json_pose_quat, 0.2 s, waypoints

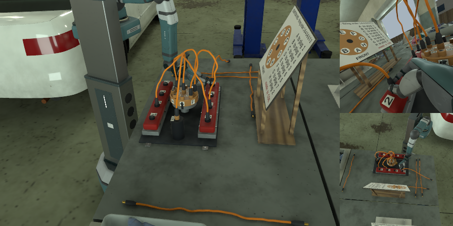R 42 -580 936, 51 -77 -40, -82 -57 6, 2, tips 18 34 124, 16 58 125, 7 45 63. Base. Camera -1193 -1202 1660, 68 49 -55, 54 -84 -7
{"arm": {"position": [0.042, -0.580, 0.936], "rotation": [0.275, 0.748, -0.373, 0.475], "gripper": 0.002, "thumb": [0.018, 0.034, 0.124], "index": [0.016, 0.058, 0.125], "middle": [0.007, 0.045, 0.063]}, "base": [0.000, 0.000, 0.000]}

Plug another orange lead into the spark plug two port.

{"arm": {"position": [0.044, -0.579, 0.935], "rotation": [0.271, 0.750, -0.376, 0.473], "gripper": 0.000, "thumb": [0.018, 0.040, 0.122], "index": [0.017, 0.051, 0.122], "middle": [0.006, 0.046, 0.063]}}
